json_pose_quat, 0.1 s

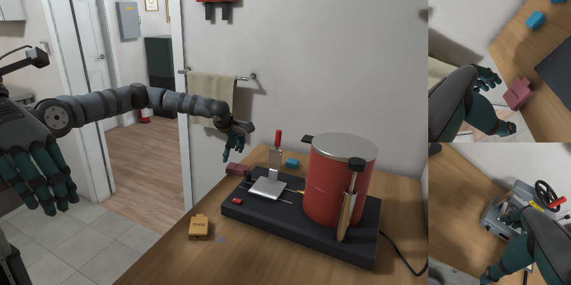R 322 31 324, 0 0 -100, 100 0 0, 96, tips 15 -12 123, 21 106 124, 4 106 125, -13 107 122, -28 104 102. L 314 653 92, -15 1 -99, -7 -100 1, 77, tips 14 -1 124, 21 -93 126, 4 -93 125, -12 -93 122, -27 -92 108. Camera 722 -135 557, -47 77 -43, 86 52 -2
{"right": {"position": [0.322, 0.031, 0.324], "rotation": [0.000, -0.707, -0.707, 0.001], "gripper": 0.096, "thumb": [0.015, -0.012, 0.123], "index": [0.021, 0.106, 0.124], "middle": [0.004, 0.106, 0.125], "ring": [-0.013, 0.107, 0.122], "little": [-0.028, 0.104, 0.102]}, "left": {"position": [0.314, 0.653, 0.092], "rotation": [0.000, -0.996, 0.037, 0.076], "gripper": 0.077, "thumb": [0.014, -0.001, 0.124], "index": [0.021, -0.093, 0.126], "middle": [0.004, -0.093, 0.125], "ring": [-0.012, -0.093, 0.122], "little": [-0.027, -0.092, 0.108]}}

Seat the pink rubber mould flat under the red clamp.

{"left": {"position": [0.309, 0.682, 0.078], "rotation": [0.000, -0.997, -0.010, 0.078], "thumb": [0.015, -0.001, 0.124], "index": [0.021, -0.092, 0.126]}}
